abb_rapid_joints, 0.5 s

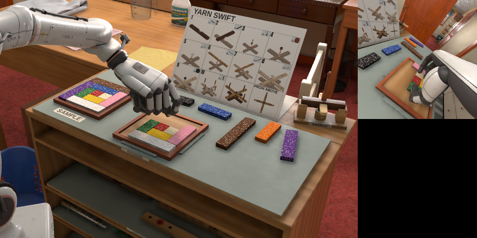R joints -48 4 108 -73 84 84, 529 275 919, 15 -4 -99, 76 -64 15, 27, tips 24 32 156, 24 99 157, 9 62 95, -14 58 83, -31 58 75. Torso joints 332. Base. Camera 287 -770 1563, 24 82 -52, 96 -27 1
MoveAbsJ [-48.3,3.8,107.8,-72.9,83.5,83.7], vmax, fine, tool0;
g_MoveTo 27.4;
Set_thumb [23.7,31.7,156.3];
Set_index [24.0,98.7,157.2];
Set_middle [9.1,62.1,95.2];
Set_ring [-13.9,58.4,83.0];
Set_little [-31.2,57.9,75.4];
Set_torso [332.2];
Set_base [0.0,0.0,0.0];

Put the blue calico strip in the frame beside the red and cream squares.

MoveAbsJ [-33.7,4.7,104.3,-47.6,45.1,46.4], vmax, fine, tool0;
g_MoveTo 31.3;
Set_thumb [22.3,29.9,157.5];
Set_index [22.9,102.8,158.6];
Set_middle [9.1,62.2,104.7];
Set_ring [-14.2,58.4,89.7];
Set_little [-30.1,54.5,83.0];
